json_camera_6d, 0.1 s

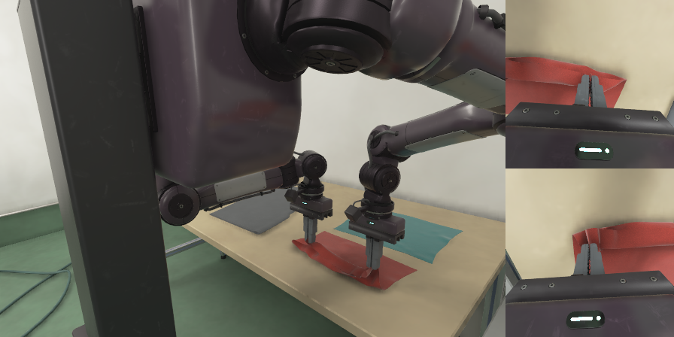R 284 221 710, 3 98 22, -64 -15 75, 2. L 160 192 841, 3 97 23, -64 -16 75, 3. Base. Camera 455, -5 -97 -24
{"right": {"position": [0.284, 0.221, 0.710], "rotation": [-0.767, 0.159, -0.621, -0.641, -0.152, 0.753], "gripper": 0.002}, "left": {"position": [0.160, 0.192, 0.841], "rotation": [-0.764, 0.165, -0.623, -0.644, -0.158, 0.748], "gripper": 0.003}, "base": [0.000, 0.000, 0.000]}

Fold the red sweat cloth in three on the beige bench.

{"right": {"position": [0.274, 0.216, 0.699], "rotation": [-0.767, 0.174, -0.617, -0.640, -0.151, 0.753], "gripper": 0.003}, "left": {"position": [0.148, 0.188, 0.831], "rotation": [-0.762, 0.207, -0.613, -0.644, -0.155, 0.749], "gripper": 0.003}, "base": [0.000, 0.000, 0.000]}
